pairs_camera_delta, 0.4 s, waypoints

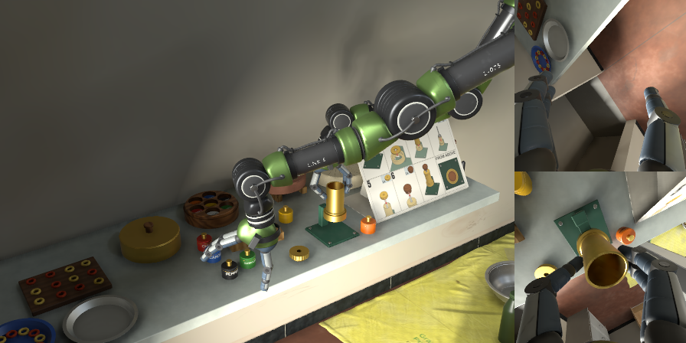R 231 60 1872, 28 83 48, 93 -36 8, 48, tips 0 -31 144, 12 33 147, -12 35 147. L -47 218 1390, -43 75 50, 87 49 2, 126, tips 0 75 145, 12 -74 147, -12 -74 147. Base. Camera 1061, -4 -89 -45

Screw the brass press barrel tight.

R: position x=+3 y=+2 z=-2 rotation rx=-0.2 ry=-23.3 rz=-12.7 grip=+14 thumb thumb_x=+0 thumb_y=-10 thumb_z=+1 index index_x=+0 index_y=+9 index_z=+0 middle middle_x=+0 middle_y=+7 middle_z=+0 | L: position x=+0 y=+1 z=-1 rotation rx=+0.0 ry=+0.0 rz=+0.0 | base forward=+0 left=+0 turn_left=+0.0
